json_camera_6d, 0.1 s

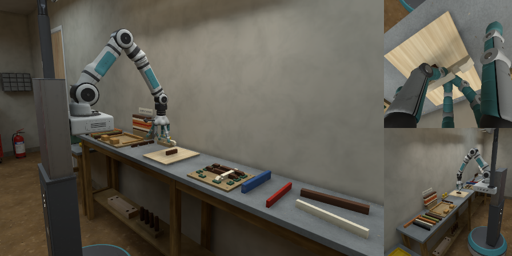R -199 64 1536, -2 98 20, 61 -15 78, 11, tips 0 -14 145, 98 -32 141, 7 10 145, -7 11 145, -96 -31 142. Base. Camera 484, 1 -98 -19
{"arm": {"position": [-0.199, 0.064, 1.536], "rotation": [-0.789, -0.141, 0.598, 0.614, -0.146, 0.775], "gripper": 0.011, "thumb": [0.000, -0.014, 0.145], "index": [0.098, -0.032, 0.141], "middle": [0.007, 0.010, 0.145], "ring": [-0.007, 0.011, 0.145], "little": [-0.096, -0.031, 0.142]}, "base": [0.000, 0.000, 0.000]}

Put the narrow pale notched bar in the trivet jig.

{"arm": {"position": [-0.158, 0.074, 1.491], "rotation": [-0.918, -0.093, 0.387, 0.397, -0.169, 0.902], "gripper": 0.000, "thumb": [0.000, 0.010, 0.127], "index": [0.100, -0.032, 0.140], "middle": [0.005, -0.010, 0.133], "ring": [-0.007, -0.006, 0.136], "little": [-0.096, -0.031, 0.142]}, "base": [0.000, 0.000, 0.000]}
